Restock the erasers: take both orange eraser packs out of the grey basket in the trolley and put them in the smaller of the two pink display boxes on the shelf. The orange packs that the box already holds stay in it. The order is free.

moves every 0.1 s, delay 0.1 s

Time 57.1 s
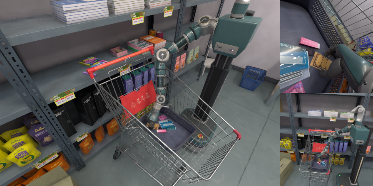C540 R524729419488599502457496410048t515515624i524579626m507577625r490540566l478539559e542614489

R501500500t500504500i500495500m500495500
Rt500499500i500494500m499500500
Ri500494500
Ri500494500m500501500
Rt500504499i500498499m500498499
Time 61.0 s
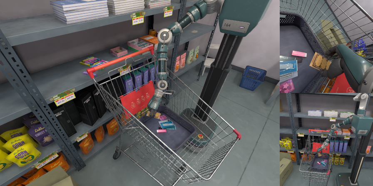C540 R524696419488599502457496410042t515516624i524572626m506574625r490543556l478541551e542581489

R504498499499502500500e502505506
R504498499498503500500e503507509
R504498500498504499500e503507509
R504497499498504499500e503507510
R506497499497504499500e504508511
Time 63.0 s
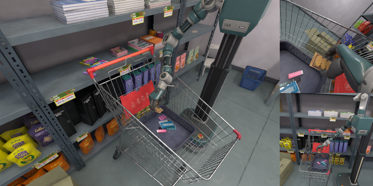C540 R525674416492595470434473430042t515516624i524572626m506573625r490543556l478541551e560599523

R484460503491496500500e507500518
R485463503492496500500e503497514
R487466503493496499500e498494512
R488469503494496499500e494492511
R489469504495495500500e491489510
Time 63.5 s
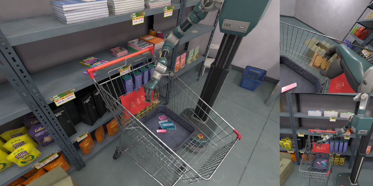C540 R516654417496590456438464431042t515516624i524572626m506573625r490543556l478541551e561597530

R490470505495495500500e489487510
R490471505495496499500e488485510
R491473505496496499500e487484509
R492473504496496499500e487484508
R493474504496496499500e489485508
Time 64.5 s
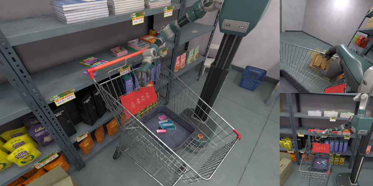C540 R506627422506583444446455429042t515516624i524572626m506573625r490543556l478541551e554587539

R492461509496495498500e501499503
R492458511495495498500e500497503
R491456512495495498500e498495504
R492455513495495498500
R494456512495495498500
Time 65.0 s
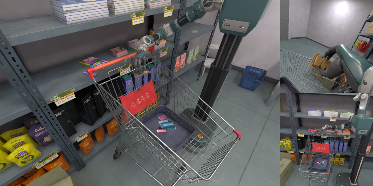C540 R501606428513578438451451428042t515516624i524572626m506573625r490543556l478541551e554584541

R496460511496496499500
R498466510497497499500t502515498i500493499m499493498
R499474508498498499500
R500483505498499499500e496493503
R501491502e498495502
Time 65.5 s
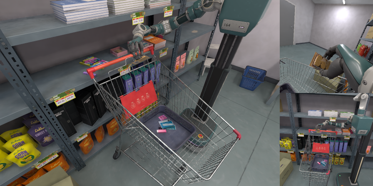C540 R498589433519573435454448428042t516516625i524573626m506573625r490543556l478541551e551579544

Re499499500
hold
R502499500
hold
hold
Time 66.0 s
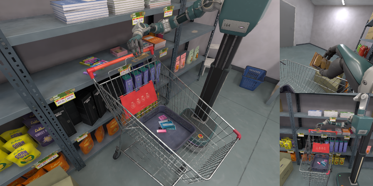C540 R498587433519573434454447429042t516516625i524573626m506573625r490543556l478541551e551578544

R502499501
R502499507500499503500
R503499515499499507500
R503499525498500511500t500515498i499492498
R502499532498501514500
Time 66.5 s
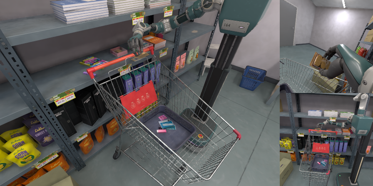C540 R498587439513573433459443429042t516516625i524573626m506573625r490543556l478541551e555580548

R500499536497503517500
R498499538497506517500
R495500537497509517500
R492499534498511516500e531515511
R489499530499514514500
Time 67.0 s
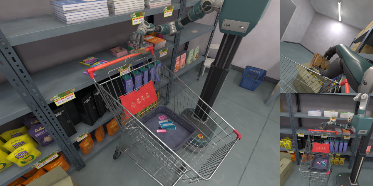C540 R494587458482570431470429436042t516516625i524572625m505573625r490543556l478541551e571588556

R488499527499515512500
R487499523500516511500
R486500520501517510500
R485499517501518509500
R485500516501518509500
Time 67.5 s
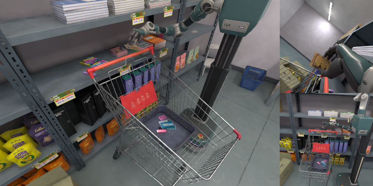C540 R485587471450564442466423445042t516516625i524572625m505573625r490543556l478541551e581590560

R485500517502518508500e510507498
R485501518503518507500e515526478
R484502520503519506500e518538462
R483505523504520505500
R482508527505520504500
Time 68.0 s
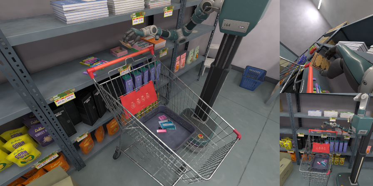C540 R476588482427559465459422454042t516516625i524572625m505573625r490543556l478541551e589604547

R482511531505520502500
R482515535505520500500
R483518539505519497500
R483520543505518495500
R484522545504517493500t500516498i500493499
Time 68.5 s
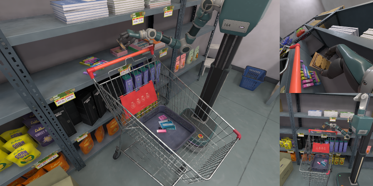C540 R466597502422563497442427464042t516516625i524572625m505573625r490543556l478541551e592613528

R486523546503516491500
R488524546502515490500e488501483
R489525547500514489500e486498487
R489525547499513489500e483496493
R488524548498511488500
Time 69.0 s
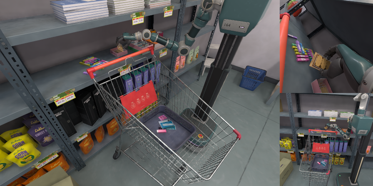C540 R459611527437576516422440480042t515516625i524572626m506573625r490543556l478541551e586613520

R488523547498507487500
R489519542498499486500
R490514536499491486500
R492508530499486487500
R494506524500485488500e477467540
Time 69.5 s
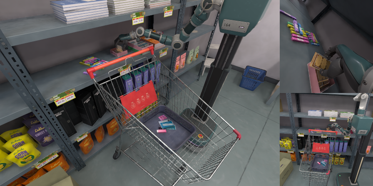C540 R454622548457590511411460477042t515516625i525572626m506573625r490543556l478541551e576602540

R494504519501484488500
R495503516501484489500
R496501514501485491500
R497501512501487492500
R497500509501489494500
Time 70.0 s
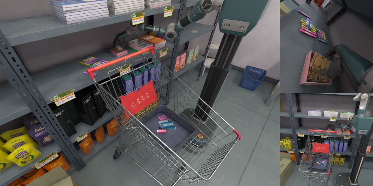C540 R452625557473596503415478452042t515516625i525572626m506573625r490543556l478541551e563586551

R499500507501492495500
R500500504501495497500
R501499502501496498500
hold
hold
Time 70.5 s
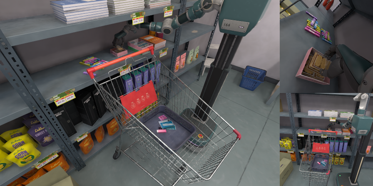C540 R451625560478598502419483444042t515516625i525572626m506573625r490543556l478541551e558580551

hold
R502500500
R502503500
R501504499
R501505499
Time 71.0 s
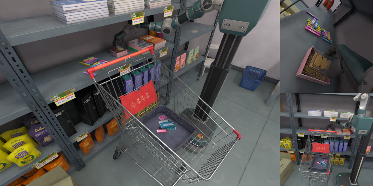C540 R451626560478598502419483444042t515516625i525572626m506573625r490543556l478541551e557580551

R501505499
R502505499
R502504499
R502504500
R502504500
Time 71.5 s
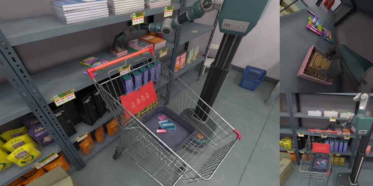C540 R450630560478598502419483444042t515516625i525572626m506573625r490543556l478541551e556580550

R502504499
R503505499
R503505499
R503498499
Rt502515497i498492498
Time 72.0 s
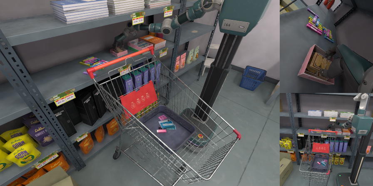C540 R450631559478598502419483444042t514517625i525573626m506574625r490543556l478541551e556580549

hold
hold
hold
hold
R502497500t501512498i500494499m501495498
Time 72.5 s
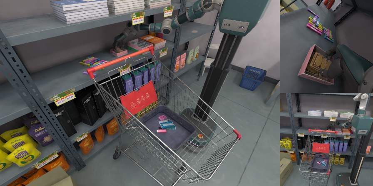C540 R450631559478598502419483444042t515516624i523573625m505573625r490543556l478541551e556580549

R502496500t500504500i500498500m500498500
Rt500499500i500501500m500501500
R503495499t500499500i500501500m499501500
R504491498499501501500t500499500i500502500m500502500
R505486495498501503500t500498500i500503500m500503500
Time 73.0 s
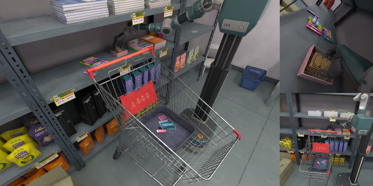C540 R450629559478597502419482444045t515514624i524574626m505575625r490543556l478541551e557580550

R507485490495501507500t500497500i500506500m500505500r500499502l500499501
R509485485492501510500t500499500m500504500r500500504l500499504
R511487482489502512500r500499503l500499503
R512486480488502514500m501501500r500498506l501499505
R513486477488502516500r500499505l501500503
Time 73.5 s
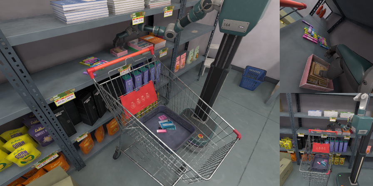C540 R453621551460591489422460451052t515513625i524580626m506580625r490541561l478540555e568592548

R514485474489502516500r500499505l500500503
R516483469490502516500r500500502l500500502
R518480463490503515500r500500502
R520478458492503514500
R520477455495503512500l501500501
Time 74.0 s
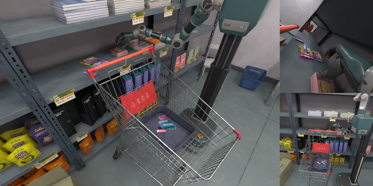C540 R460611533436573477436433464052t515513625i524580626m506580625r490540566l478540558e582607534

R521477453496503510500
R521477453496503509500
R521479454497503508500l500499501
R522480453498503506500e519511463
R524483453500502503500e518509459
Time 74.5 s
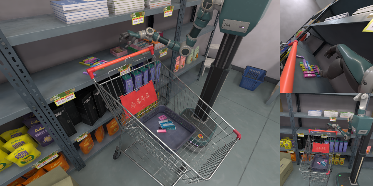C540 R470599509424561478445422471052t515513625i524580626m506580625r490540566l479539560e594616516

R527486453502502500500e517507458
R530492455506501495500
R531498458508499490500e514502478
R529504467510498486500e508500499
R525509476511498484500e502500513
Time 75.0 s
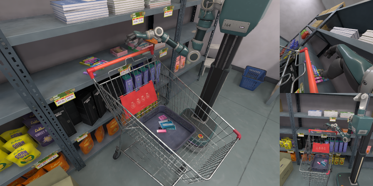C540 R484596487432572485436432464052t515513625i524580626m506580625r490540566l479539560e602618501

R522511483511498484500e495500522
R520512485511497484500e490498528
R519514487511497484500e485496533
R519514488511497485500e482494535
R522515488512497485500e482494529
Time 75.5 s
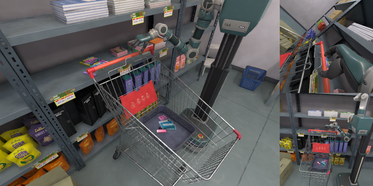C540 R495603480455589499423461450052t515513625i524580626m506580625r490540566l479539560e597617515

R525516487512497484500e485495513
R528517486512497484500
R532518484512498485500
R538520482511499486500
R543521481511499486500
